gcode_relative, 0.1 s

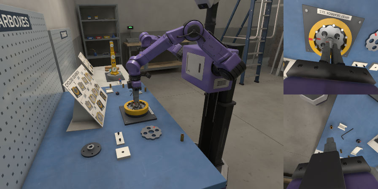R 381 -261 203, 0 0 -100, 82 57 0, 0. L 541 52 100, 0 0 -100, 0 100 0, 10. Base. Camera 728 894 514, -23 -88 -41, -96 27 -3

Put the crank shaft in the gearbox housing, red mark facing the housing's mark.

T1 G91 G1 X0.0 Y0.0 Z0.0 A0.0 B0.0 C0.0 S3.0
T2 G91 G1 X-0.2 Y0.1 Z-3.6 A0.0 B0.0 C0.0 S0.1
